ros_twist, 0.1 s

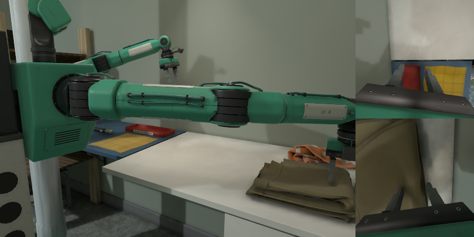R 537 -844 67, -2 1 -100, 15 -99 -1, 55. L 713 -7 336, 9 -22 -97, -99 5 -10, 50. Base. Camera -281 -897 383, 74 64 -19, 65 -76 0

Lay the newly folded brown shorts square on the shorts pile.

right_twist: {linear: {x: -0.004, y: 0.003, z: 0.067}, angular: {x: -0.02, y: -0.02, z: 0.01}}
right_gripper: {position: 0.056}
left_twist: {linear: {x: 0.000, y: 0.000, z: 0.000}, angular: {x: 0.00, y: 0.00, z: 0.00}}
left_gripper: {position: 0.050}
cmd_vel: {linear: {x: 0.000, y: 0.000}, angular: {z: 0.00}}
